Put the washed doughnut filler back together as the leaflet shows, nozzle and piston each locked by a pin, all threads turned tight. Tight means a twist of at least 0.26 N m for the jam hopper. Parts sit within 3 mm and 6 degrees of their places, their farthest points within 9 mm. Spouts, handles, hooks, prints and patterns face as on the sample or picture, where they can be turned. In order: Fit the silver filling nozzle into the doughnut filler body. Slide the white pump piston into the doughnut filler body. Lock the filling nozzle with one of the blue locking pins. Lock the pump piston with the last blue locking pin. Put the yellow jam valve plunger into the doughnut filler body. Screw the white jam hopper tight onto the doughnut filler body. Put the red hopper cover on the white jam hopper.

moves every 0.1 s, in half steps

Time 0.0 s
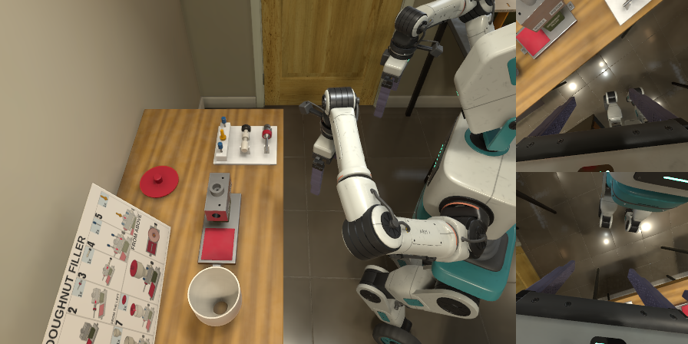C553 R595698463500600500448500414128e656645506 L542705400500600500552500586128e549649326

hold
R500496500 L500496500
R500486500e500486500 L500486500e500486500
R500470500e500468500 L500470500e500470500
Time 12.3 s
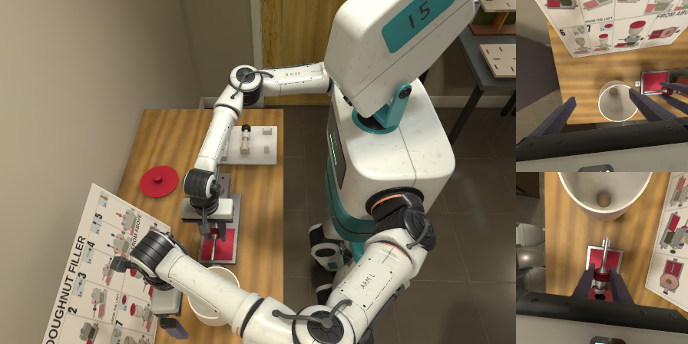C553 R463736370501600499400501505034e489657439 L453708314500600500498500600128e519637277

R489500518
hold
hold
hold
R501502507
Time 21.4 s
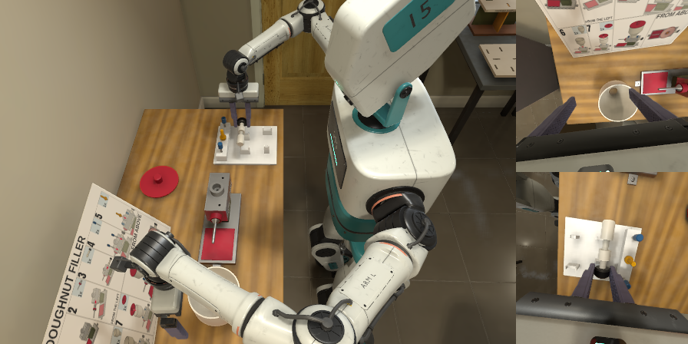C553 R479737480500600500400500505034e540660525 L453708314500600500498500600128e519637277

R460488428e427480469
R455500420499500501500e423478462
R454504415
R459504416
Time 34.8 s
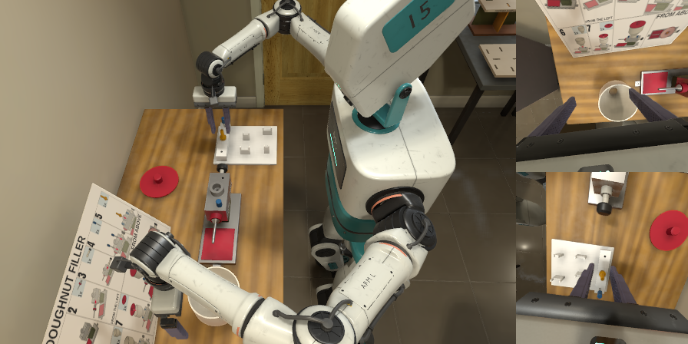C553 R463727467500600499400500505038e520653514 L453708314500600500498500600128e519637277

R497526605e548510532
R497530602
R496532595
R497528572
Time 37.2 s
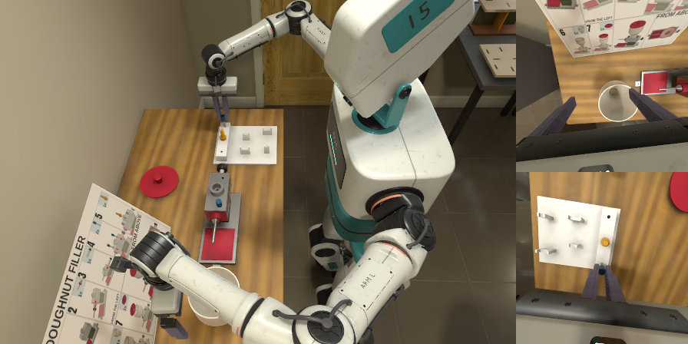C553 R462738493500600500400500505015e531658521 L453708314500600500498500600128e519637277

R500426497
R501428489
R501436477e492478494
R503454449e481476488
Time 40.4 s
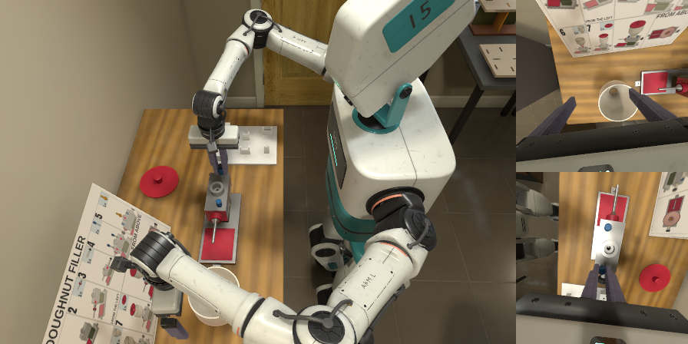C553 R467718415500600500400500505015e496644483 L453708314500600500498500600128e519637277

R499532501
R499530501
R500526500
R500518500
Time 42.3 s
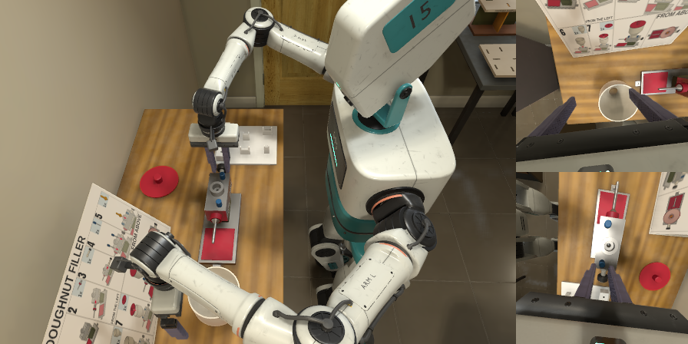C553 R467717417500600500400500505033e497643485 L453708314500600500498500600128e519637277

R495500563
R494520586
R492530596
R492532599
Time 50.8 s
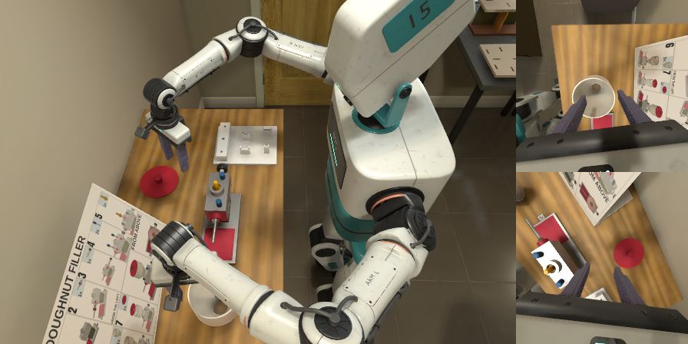C553 R432714421492600499429495571058e493643472 L460711320500600500402500481075e521633277

R423566540489562526500 L515506514500394500500e502504496
R426570537486560529500 L515512514500394500500e502506496
R429572534483558529500 L515518514500394500500e503498500
R433576533483550526500 L516522515500396500500e500506497
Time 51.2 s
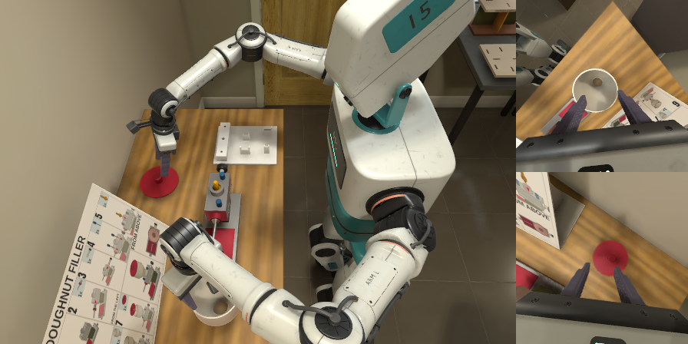C553 R415729429472596497469494595058e493651477 L463713323500600499445500416075e521633277

R440578529483538523500 L517524517500402500500e499512493
R458566522489522518500 L513522512501422501500e500504497
R474546513495510512500 L509516508501448501500
R488524505 L505508503500474500500
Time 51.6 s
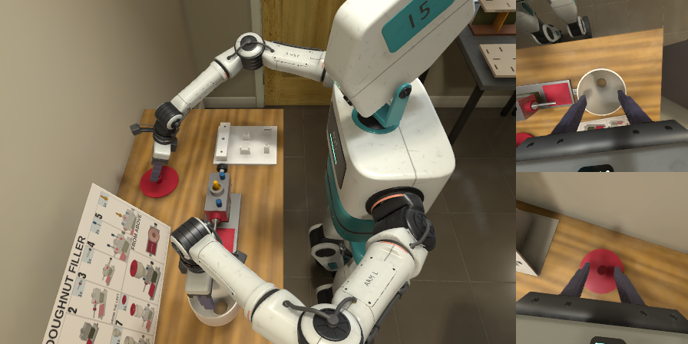C553 R405742435459591496489499599058e492659478 L466718326500600500500500400075e521634276

R497508500498500504500
R499500499499500501500
L500500500501500499500
hold
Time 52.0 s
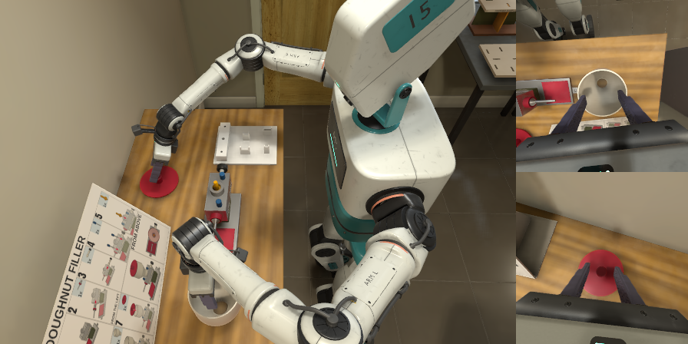C553 R405743435458591495489500599058e492659479 L466718326500600500504500400075e521634277

L500500500500500500500
hold
L500502500
L500514500
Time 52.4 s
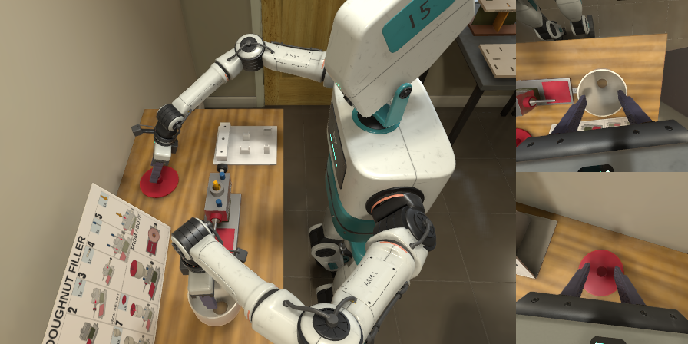C553 R405743435458591495489500599058e492659478 L466718326500600500504500400075e521634277

L500530500e493520495
L500538500e491532492
L499538499
L499532499
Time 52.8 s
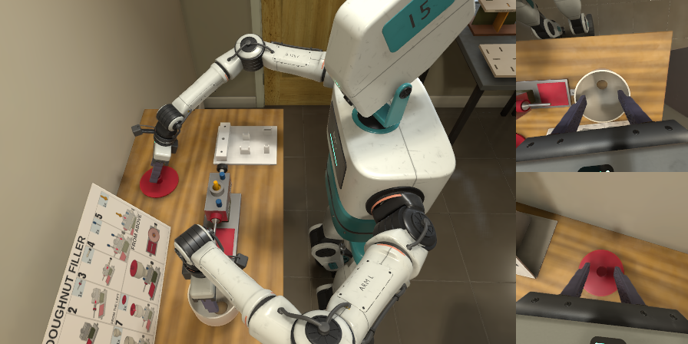C553 R405743435458591495489500599058e492659478 L466725326500600500504500400075e519639276

L500526500499500501529
L501518501
L500510500
hold
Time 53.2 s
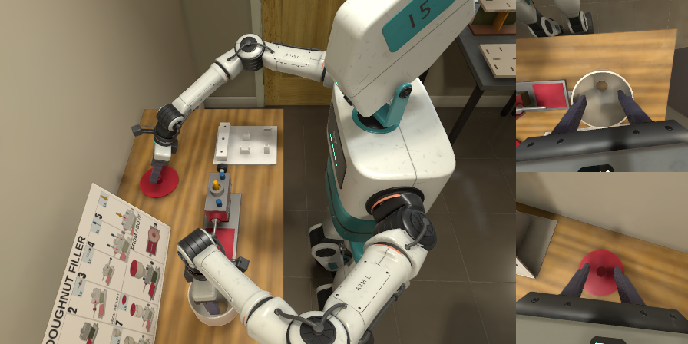C553 R405743435458591495489500599058e492659478 L466730326500600499504499400075e518641276

hold
hold
hold
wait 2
L500476500500494500500
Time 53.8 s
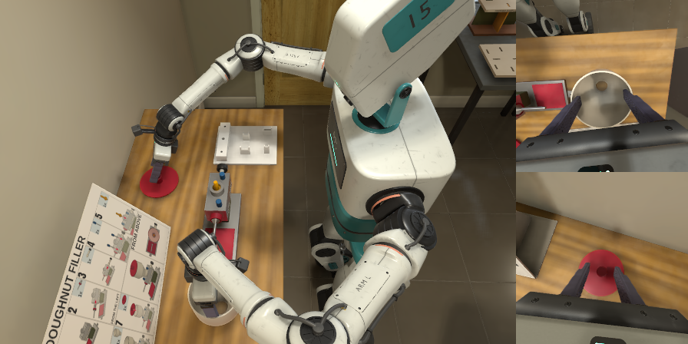C553 R405743435458591495489500599058e492659478 L466730326500600499504499400101e518641276

L500450500500486500500
L500422503501480501500
L500406506503474500500
L499398517501468499500
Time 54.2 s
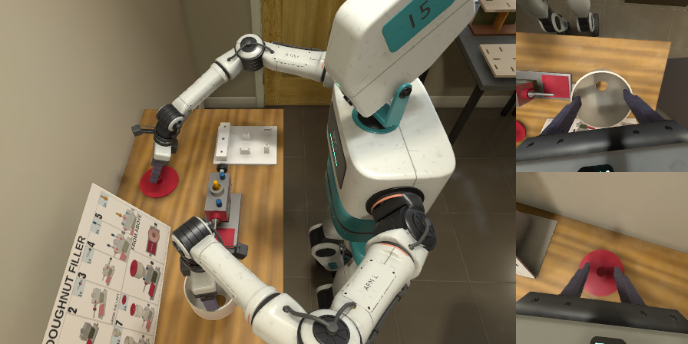C553 R405743435458591495489500599058e492659478 L466715326500600500519501402101e521636275

L498400531499466499500e501450528
L496408547500466500500e493446541
L495416561500466500500
L493430576500466500500
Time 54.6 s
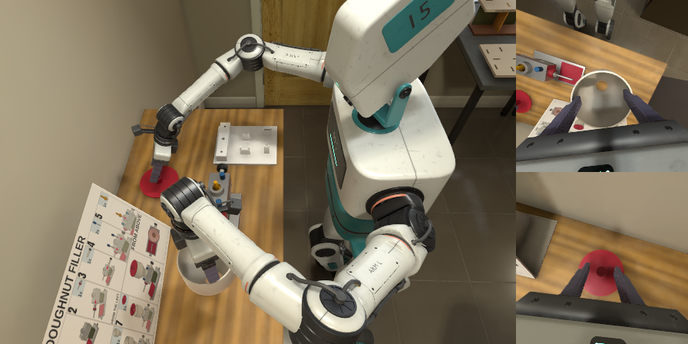C553 R405743435458591495489500599058e492659478 L466694336500600500544500410101e520625284

L494444589500468500500
L492456596500468500500
L492464599500470500500
L492468599500470500500
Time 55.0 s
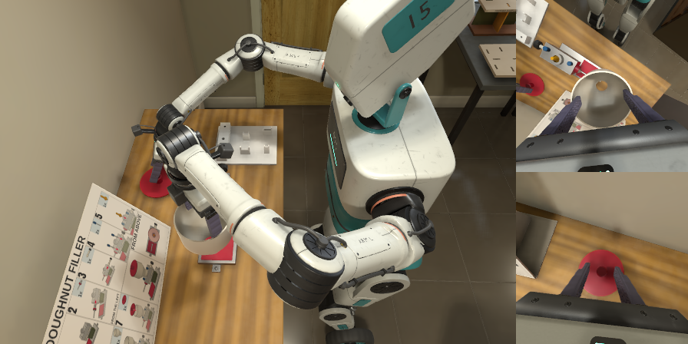C553 R405743435458591495489500599058e492659478 L464684356500600500564500423101e513617300

L493470600500470500500
L493476603500470500500e483480593
L493482603500470500500e485486597
L491488601500470497500e484498600
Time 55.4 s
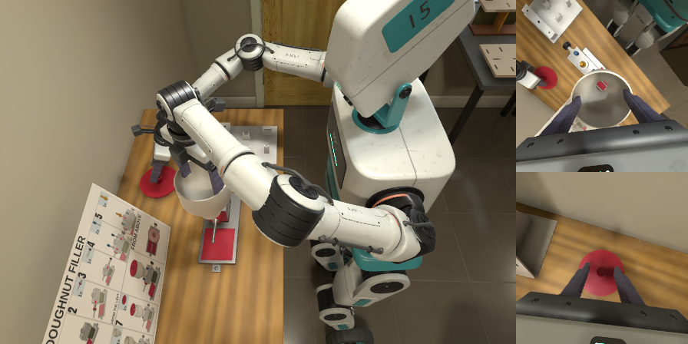C553 R405743435458591495489500599058e492659478 L462679379501600500580499440101e509613321

L493494600500470497500
L492500593500474497500
L494508580499478496500
L497522554499484496500
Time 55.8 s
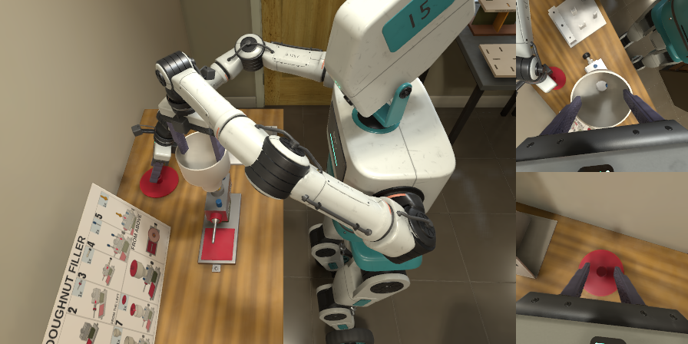C553 R405743435458591495489500599058e492659478 L461678397504600499590496456101e506617342

L498536528499492499500
L498540510501496499500
L500536500
L499518499500500500500
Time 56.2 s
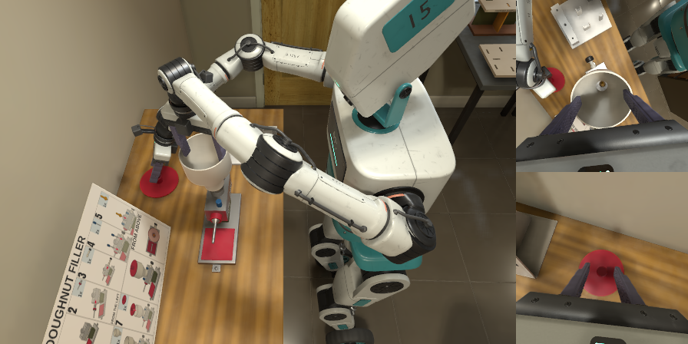C553 R405743435458591495489500599058e492659478 L461687403507600499592494462101e504621345

L501504499
hold
hold
L497508500500496500500
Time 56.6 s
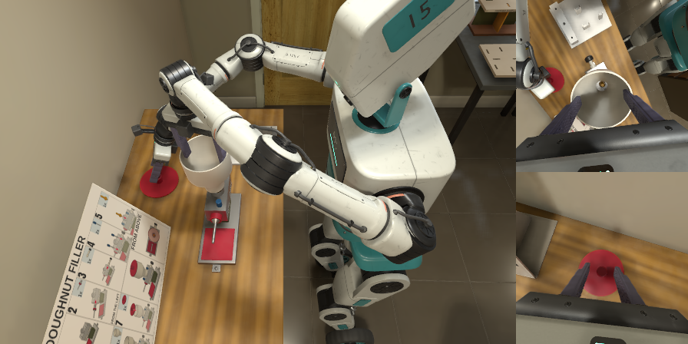C553 R405743435458591495489500599058e492659478 L461688403507600499592493462101e504621345

L497518500499490499500
L499518499497480497500
L501512499497470500500
L507508499499464501500
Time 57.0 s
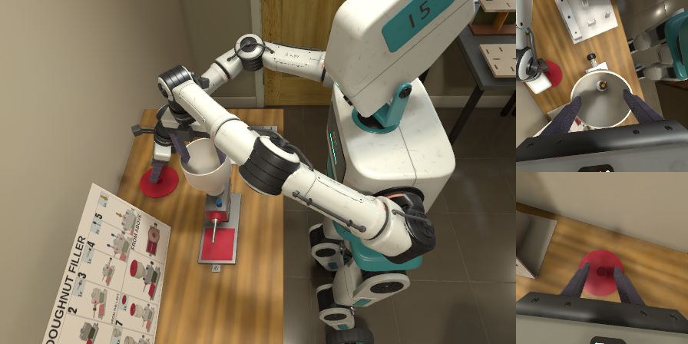C553 R405743435458591495489500599058e492659478 L460691402508600499597492476100e503622345

L511506498499464501500
L514510498497464503500
L513514499498464504500
L510518499498466507500
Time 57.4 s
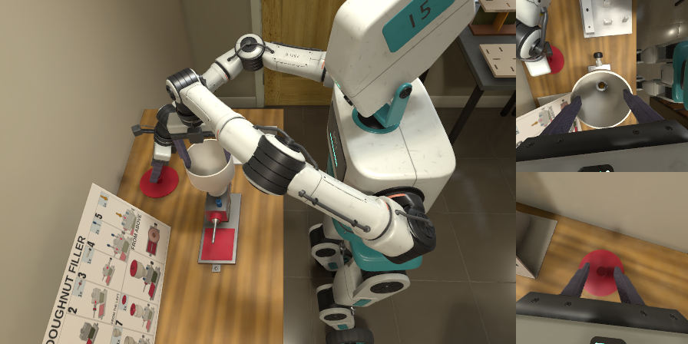C553 R405743435458591495489500599058e492659478 L463693402505600500600495504100e505619343

L506510500500470508500
L503506500500482506500
hold
L499506499
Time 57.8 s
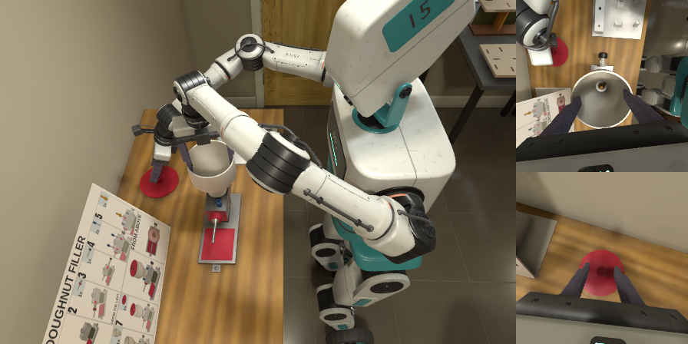C553 R405743435458591495489500599058e492659478 L464694403501600501599498516101e506616342

hold
L499506499500504503500
L499506499500540503500
L499504499500582503500
L499504499500602503500
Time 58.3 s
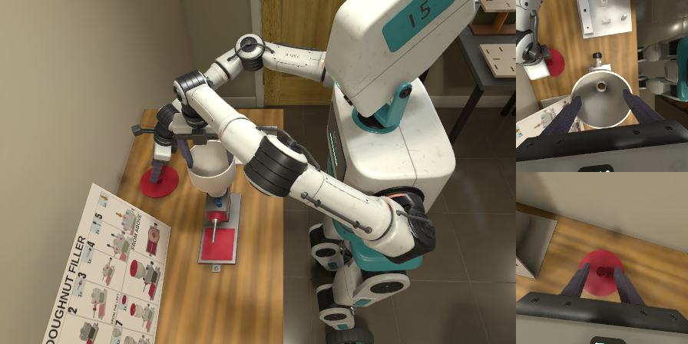C553 R405743435458591495489500599058e492659478 L464694403502600500599499486101e505618341

L499502499501606504500
L499502499503606503500
L499500499503606503500e491512487
L499500499503608503500
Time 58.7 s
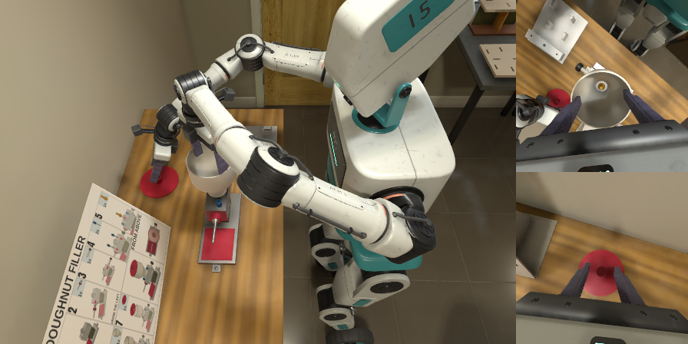C553 R405743435458591495489500599058e492659478 L463694403501600499560499420101e502622339

L499500499503608503500
L499500499504606502500
L499500499503606500500
L499500499503608500500
